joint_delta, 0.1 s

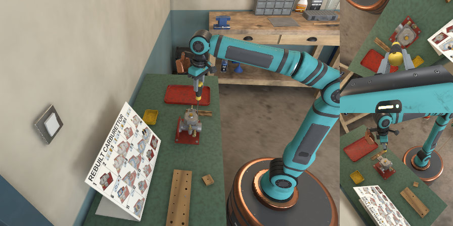R joints -4 -7 89 0 97 22, 576 31 285, 0 0 -100, 32 95 0, 31. Camera 338 846 871, 33 -67 -66, -91 -41 -4

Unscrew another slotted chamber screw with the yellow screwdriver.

R500501500502501175491
